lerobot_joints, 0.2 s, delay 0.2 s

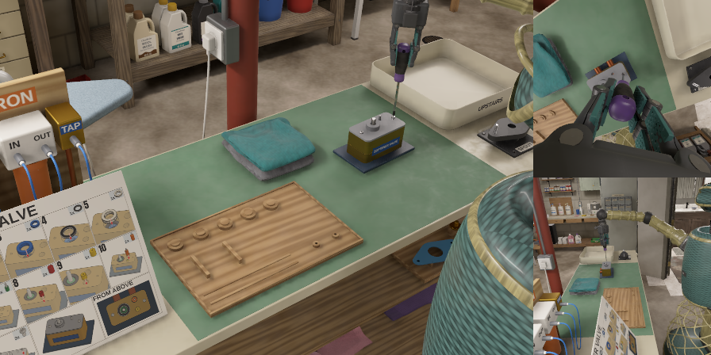R joints 125 61 69 94 109 99 78, 727 -441 267, -2 3 -100, -73 -69 0, 31. Torso joints 521. Base. Camera -243 816 1043, 61 -52 -60, -63 -77 3
{"j1.pos": 124.9, "j2.pos": 61.1, "j3.pos": 68.6, "j4.pos": 94.1, "j5.pos": 109.0, "j6.pos": 98.7, "j7.pos": 77.9, "grip.pos": 28, "t1.pos": 520.5, "forward.pos": 0.0, "left.pos": 0.0, "turn_left.pos": 0.0}

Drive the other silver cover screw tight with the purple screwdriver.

{"j1.pos": 122.3, "j2.pos": 60.6, "j3.pos": 72.1, "j4.pos": 93.5, "j5.pos": 107.4, "j6.pos": 101.6, "j7.pos": 29.9, "grip.pos": 20, "t1.pos": 521.4, "forward.pos": 0.0, "left.pos": 0.0, "turn_left.pos": 0.0}
